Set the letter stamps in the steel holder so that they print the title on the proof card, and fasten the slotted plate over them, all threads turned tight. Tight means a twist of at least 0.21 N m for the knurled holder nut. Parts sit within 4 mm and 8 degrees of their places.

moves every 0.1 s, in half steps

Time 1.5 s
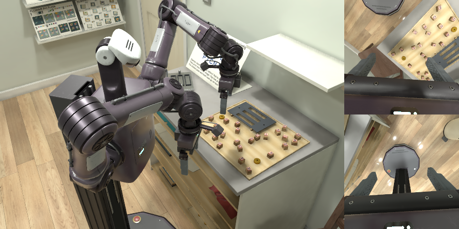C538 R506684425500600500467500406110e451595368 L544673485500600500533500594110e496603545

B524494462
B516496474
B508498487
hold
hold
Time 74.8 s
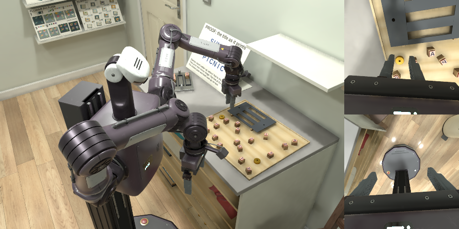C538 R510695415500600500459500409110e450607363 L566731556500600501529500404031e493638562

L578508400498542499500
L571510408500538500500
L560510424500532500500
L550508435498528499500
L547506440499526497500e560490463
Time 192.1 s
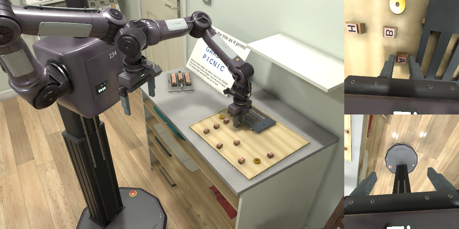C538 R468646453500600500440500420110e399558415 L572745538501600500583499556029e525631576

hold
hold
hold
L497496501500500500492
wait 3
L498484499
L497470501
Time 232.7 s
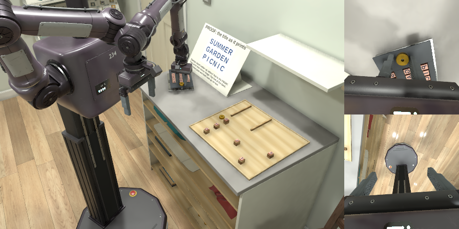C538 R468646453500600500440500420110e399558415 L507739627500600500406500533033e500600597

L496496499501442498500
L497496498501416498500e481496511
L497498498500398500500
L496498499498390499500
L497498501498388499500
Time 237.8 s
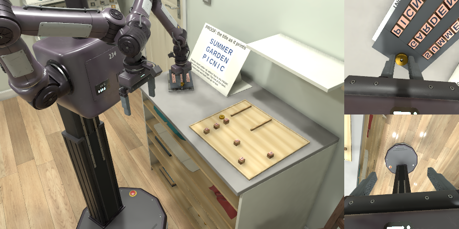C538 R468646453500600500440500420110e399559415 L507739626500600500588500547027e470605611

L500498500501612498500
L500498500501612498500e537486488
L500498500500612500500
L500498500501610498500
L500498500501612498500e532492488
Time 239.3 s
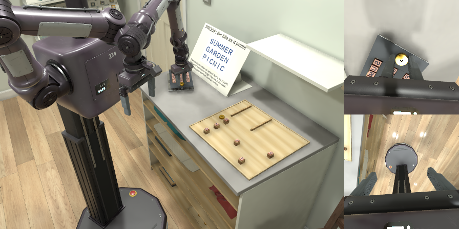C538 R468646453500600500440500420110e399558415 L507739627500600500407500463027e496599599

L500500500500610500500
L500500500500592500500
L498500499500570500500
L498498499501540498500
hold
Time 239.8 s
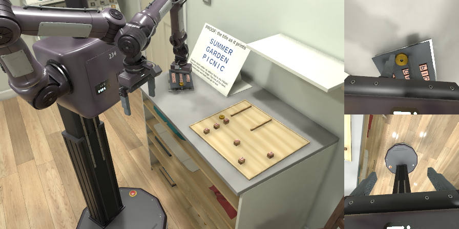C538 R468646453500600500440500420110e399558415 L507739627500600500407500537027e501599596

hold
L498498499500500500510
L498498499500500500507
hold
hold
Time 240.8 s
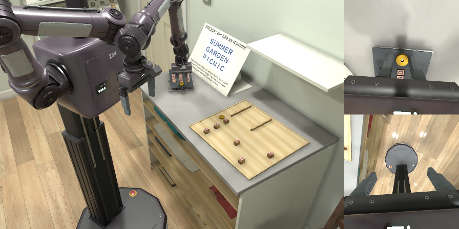C538 R468646453500600500440500420110e399558415 L507740626500600500400500497034e498599598

L497498501500390500500
L498498499501388498500
L498498499501388498500
L496498499500388500500e473502516
L496500499498388499500
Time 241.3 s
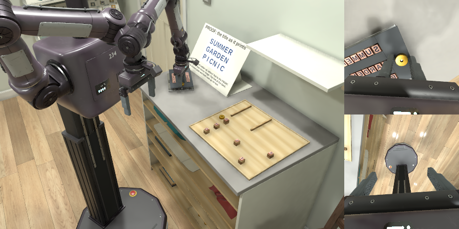C538 R468646453500600500440500420110e399558415 L507739626500600500465500406034e492599602

L497500501501388498500
L497498501500388500500
L498498499500388500500e467508517
L498498499500388500500
L497498501500388500500
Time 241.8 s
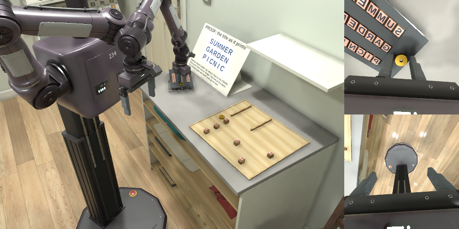C538 R468646453500600500440500420110e399558415 L507740627500600500567500426034e483600606

L497498501500388500500
L498498499500390500500e464512515
L498498499500390500500
L498498499501388498500
L497498501500388500500
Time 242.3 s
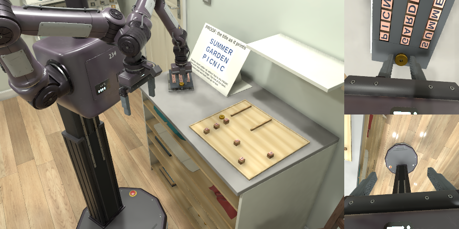C538 R468646453500600500440500420110e399558415 L507740627500600500597500525034e474603610

L498498499498388499500e462524514
L497498501500388500500
L497498501500390500500
L498498499500390500500e463530509
L498498499500388500500
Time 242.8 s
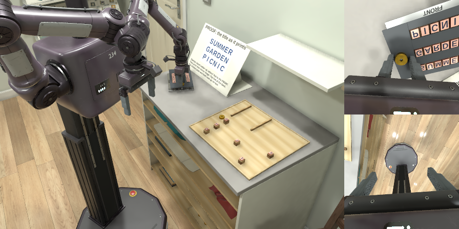C538 R468646453500600500440500420110e399558415 L507739627501600500524500597034e463610613

L497498498500388500500
L497498501500388500500
L497500501498388499500e462540504
L498500499498388499500
L498498499500390500500
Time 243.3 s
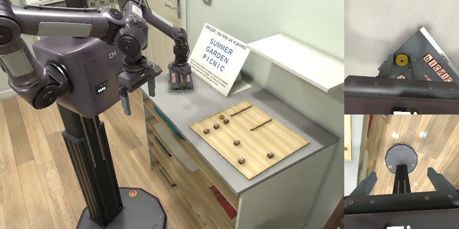C538 R468646453500600500440500420110e399558415 L507740626501600500425501566034e452620614

L497498501500392500500
L497498501500408500500
L498498499500430500481
L498498499500460500500
hold
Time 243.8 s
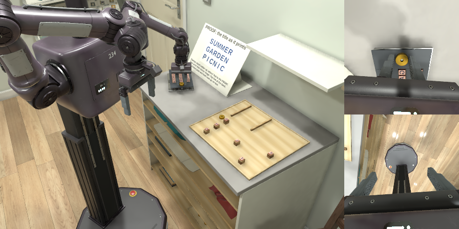C538 R468646453500600500440500420110e399558415 L507740627500600500400500507028e447627613

hold
hold
hold
L498498499501506498500
L498498499501530498500
L498498499500558500500e512486503
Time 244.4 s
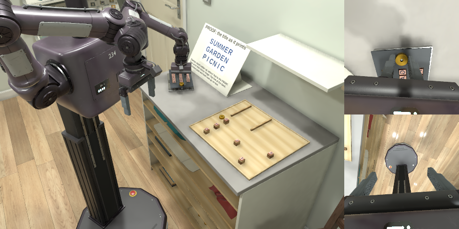C538 R468646453500600500440500420110e399558415 L507740627500600501401500517027e448626613

L498498499500584500500
L498498499500602500500
L498498499500610500500
L498498499500612500500
L498498499500612500500
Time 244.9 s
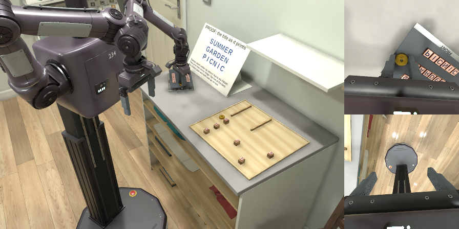C538 R468646453500600500440500420110e399558415 L507740627501600500457500591027e455616614

L498498499500612500500e538470496
L498498499500612500500
L498498499500612500500
L498498499500612500500
L498498499502612501500e537478491
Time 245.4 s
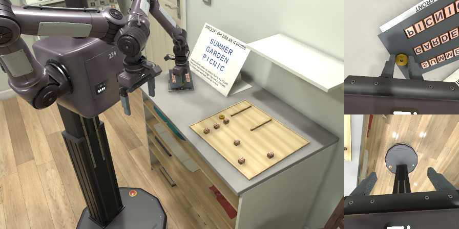C538 R468646453500600500440500420110e399558415 L507740627501600500551500586027e466607612

L498498499502612501500
L500498500500612500500
L500498500500612500500
L500498500500610500500
L500498500500610500500e534490489
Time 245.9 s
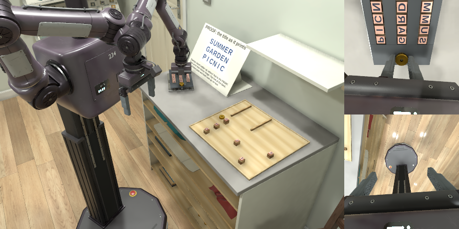C538 R468646453500600500440500420110e399558415 L507740626500600500599500484027e477602608

L500498500500612500500
L500498500500612500500
L500498500501612498500
L500500500501612498500e528496487
L500500500500612500500
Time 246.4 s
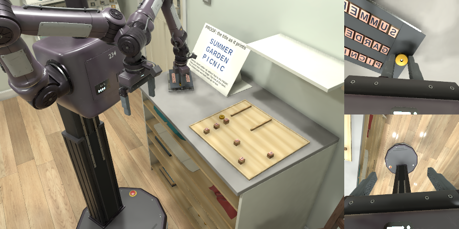C538 R468646453500600500440500420110e399558415 L507740626500600500542500409027e486599604

L500500500500612500500
L500500500500612500500
L500500500500612500500e524500489
L500500500501612498500
L500500500501612498500
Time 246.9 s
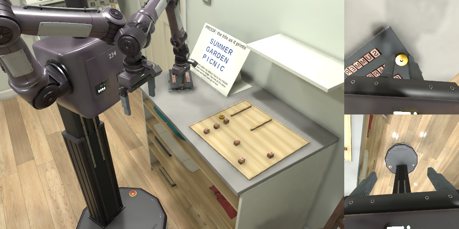C538 R468646453500600500440500420110e399558415 L507740627500600500431500428027e494599601

L500500500500612500500
L500500500500612500500
L500500500500608500500e515504491
L500500500500592500500
L498500499500572500500
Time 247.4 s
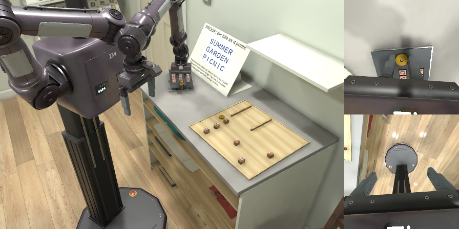C538 R468646453500600500440500420110e399558415 L507740627500600500402500521027e499600597

L498500499500540500500
hold
hold
L498500499500500500510
L498500499500500500507
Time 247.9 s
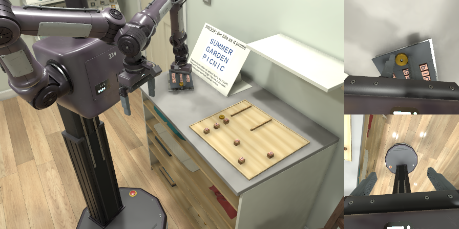C538 R468646453500600500440500420110e399558415 L507740627500600500408500538027e500600597

hold
hold
L496498502500494500500
L496496502500472500500
L497496501500446500500
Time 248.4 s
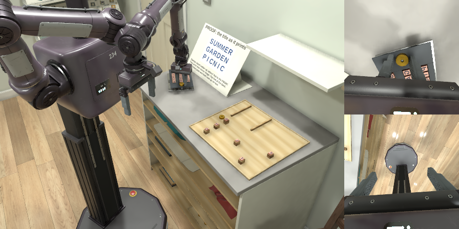C538 R468646453500600500440500420110e399558415 L507740626500600500404500529034e500600597

L497498501500420500500
L498498499500402500500
L497498501501396498500e477498513
L497498501501396498500
L497498501500396500500
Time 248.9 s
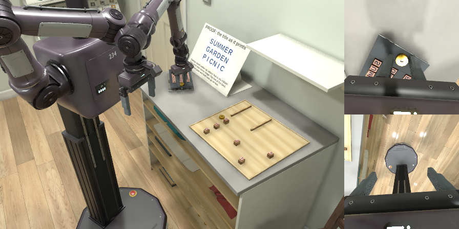C538 R468646453500600500440500420110e399559415 L507740627501600500418501443034e495599600

L496498499500396500500
L498498499500394500500e473502516
L498498499500394500500
L498498499500396500500
L497498501500396500500
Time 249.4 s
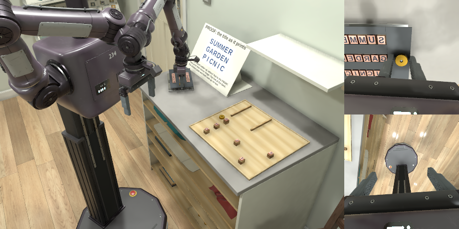C538 R468646453500600500440500420110e399558415 L507740626500600500506500400034e488599603

L497500501501396498500
L498500499501396498500e468508515
L498498499500396500500
L497498501498396499500
L497498501500394500500
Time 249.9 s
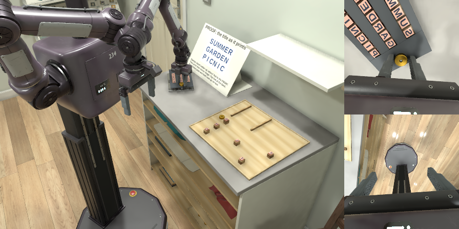C538 R468646453500600500440500420110e399558415 L507740627500600500588500452034e480601607

L497498501500394500500e464514515
L498498499500396500500
L497498498500396500500
L497498498500396500500
L497498501500396500500e463524512
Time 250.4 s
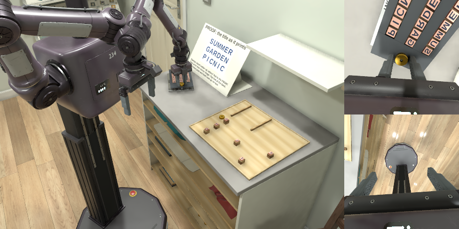C538 R468646453500600500440500420110e399558415 L507740626500600500587500550034e471605611

L497498501500396500500
L498498499500396500500
L498498499500394500500
L498498499500398500500
L497498501500414500500e468528505
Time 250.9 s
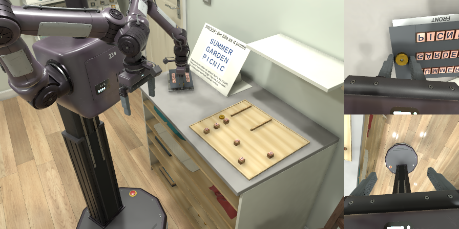C538 R468646453500600500440500420110e399558415 L507740626500600500514500599034e461612613

L497500501500434500481
L498500499500464500500
L498498499500490500500
hold
hold
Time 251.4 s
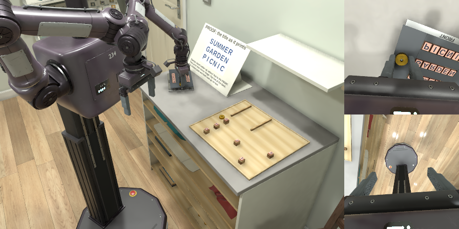C538 R468646453500600500440500420110e399558415 L507740627500600500473500596027e457615614

hold
L497498498500504500500
L498498499500528500500
L498498499500558500500
L498498499500584500500
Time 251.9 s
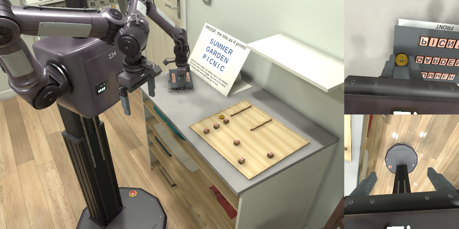C538 R468646453500600500440500420110e399558415 L507740627500600500496500600027e460613613

L497498501500602500500
L497498501500610500500
L497498501500612500500e534476492
L497498501500612500500
L497498501500612500500
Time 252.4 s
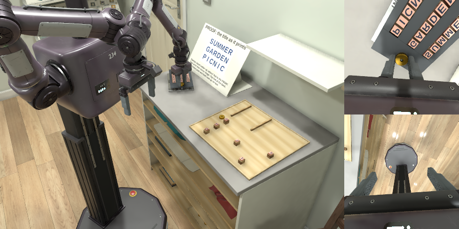C538 R468646453500600500440500420110e399558415 L507740626500600500589500545027e470606611

L499498502500610500500
L499498502500610500500e537486488
L499498502502612501500
L499498502503612499500
L499498502501610498500
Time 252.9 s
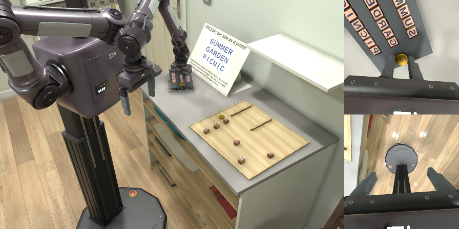C538 R468646453500600500440500420110e399558415 L507740626500600500582500442027e481601607

L499498502500610500500e529494488
L499498502500612500500
L502498501501612498500
L502498501501612498500
L502498501501610498500
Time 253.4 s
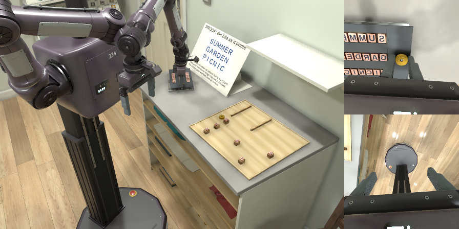C538 R468646453500600500440500420110e399558415 L507740627500600500487500401027e489599603

L500498500501610498500e522500488
L500498500501612498500
L500498500501612498500
L501498498500612500500
L501498498500612500500e518504490
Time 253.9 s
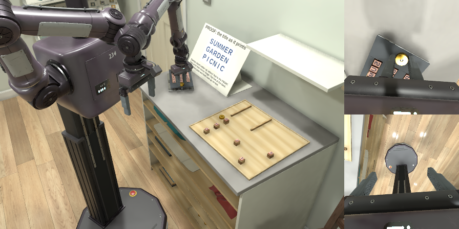C538 R468646453500600500440500420110e399558415 L507740627500600500406500465027e497599599

L501498498501608498500
L499498497500592500500
L499498497500570500500
L499498497500540500500
hold
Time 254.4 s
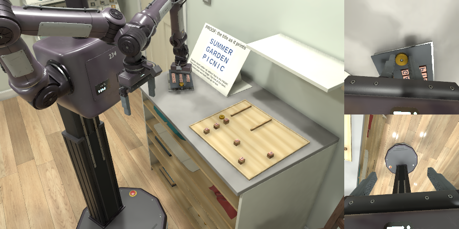C538 R468646453500600500440500420110e399559415 L507740627500600500404500529027e500600597

hold
L498498499500498500510
L498498499500498500507
hold
hold
L496498499500494500500
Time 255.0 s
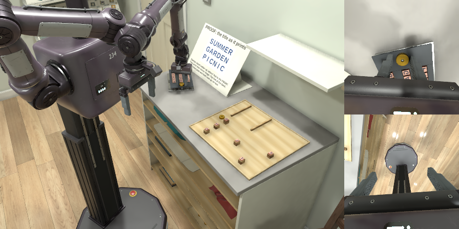C538 R468646453500600500440500420110e399559415 L507740626500600500404500528034e500600597

L496498499500472500500
L497498501500444500500
L497498501500416500500e481502514
L497498501500398500500
L497498501501390498500
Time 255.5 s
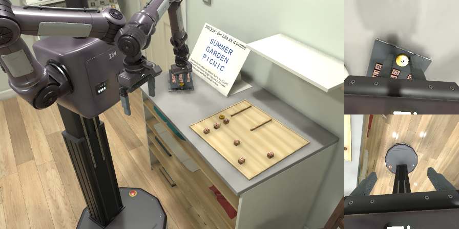C538 R468646453500600500440500420110e399558415 L507740627500600500409500458034e497599599

L496498499501388498500
L498498499498390499500
L498498499498390499500e473502516
L497498501500390500500
L496500499500392500500
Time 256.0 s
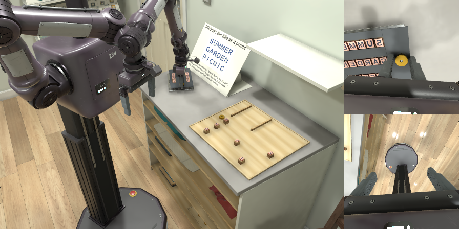C538 R468646453500600500440500420110e399558415 L507740627500600500494500400034e490599603

L497498501500408500500
L498498499500430500500
L498498499500462500500e486504507
hold
hold
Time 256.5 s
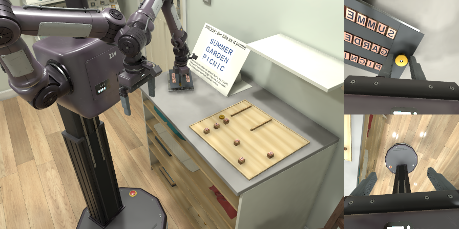C538 R468646453500600500440500420110e399558415 L507740627500600500536500407034e486600605

L497498501500500500500
hold
L498498499500500500481
L497498498
hold
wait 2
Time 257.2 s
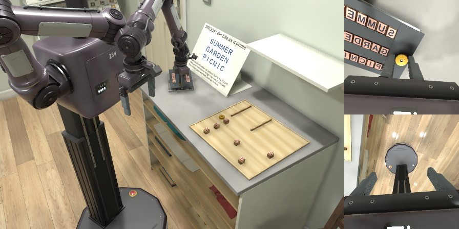C538 R468646453500600500440500420110e399558415 L507740627500600500536500407027e486600605

hold
L498498499501504498500
L498498499501526498500
L497498501500552500500
L497498501500576500500
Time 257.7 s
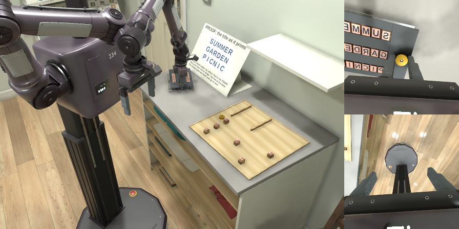C538 R468646453500600500440500420110e399558415 L507740627500600500509500400027e488599604

L498498499500590500500
L498498499500580500500
L498498499500564500500
L498498499500558500500e509502497
L497498501500558500500
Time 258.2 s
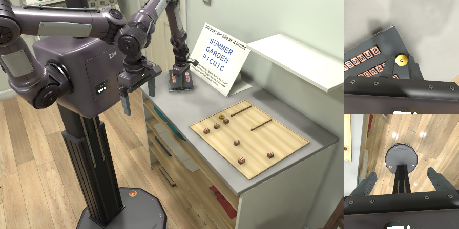C538 R468646453500600500440500420110e399558415 L507740627500600500449500414027e493599601

L497498501500560500500
L497498501500554500500
L497498501501532498500
L498498499501512498500
hold
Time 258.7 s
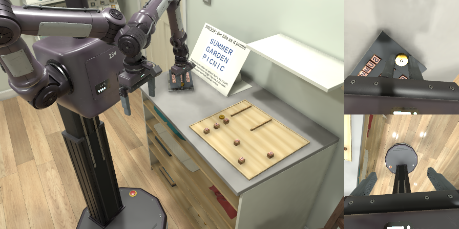C538 R468646453500600500440500420110e399558415 L507740626500600500422500438026e495599600

L497498501500502500500
hold
L497498501500506500500
L497498501500524500500
L497498501500544500500
L498498499500552500500
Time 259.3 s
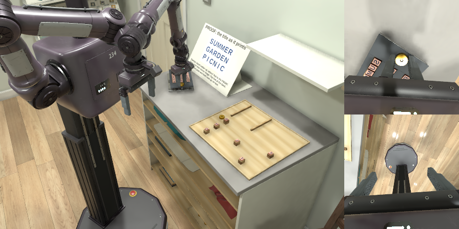C538 R468646453500600500440500420110e399558415 L507740627500600500412500452027e496599599

L498500499500550500500
L498500499500530500500
L497500501500510500500
hold
hold
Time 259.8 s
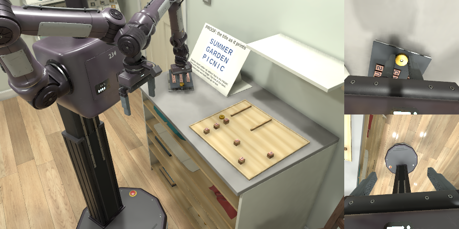C538 R468646453500600500440500420110e399558415 L507740627500600500403500474027e498600599

L497498501501518498500
L498498499501536498500
L498498499500542500500e504502498
L498498499500542500500
L497498501500528500500
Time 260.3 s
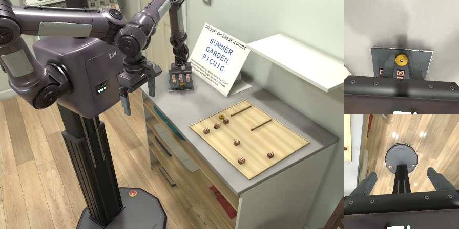C538 R468646453500600500440500420110e399558415 L507740627500600500400500502027e499600598

hold
hold
L498498499500502500510
L498498499500502500506
hold
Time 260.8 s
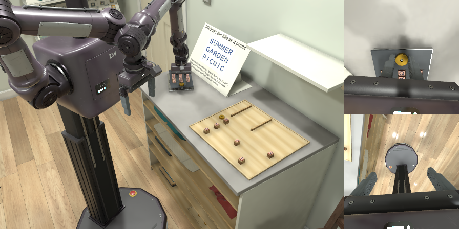C538 R468646453500600500440500420110e399558415 L507740627500600500400500507035e499600598

hold
L496498499
L496490499
L498480499500498500500
L499474497500494500500
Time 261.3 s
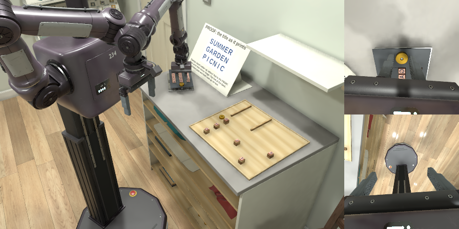C538 R468646453500600500440500420110e399558415 L507737626500600500400500506033e499598597

L501474491500488500500
L510478481500468500500
L521484468500446500500
L530486455501424498500e474484507
L534486445500406500503
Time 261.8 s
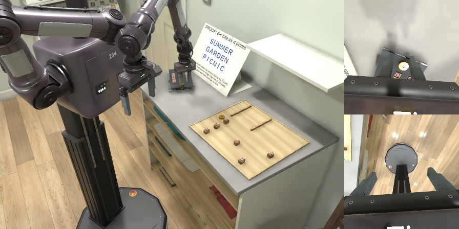C538 R468646453500600500440500420110e399558415 L513733618500600500410500457033e494592597

L537484440498400499500
L537486440500398500500
L539488442500396500500
L540492440500396500500
L539496442500398500500
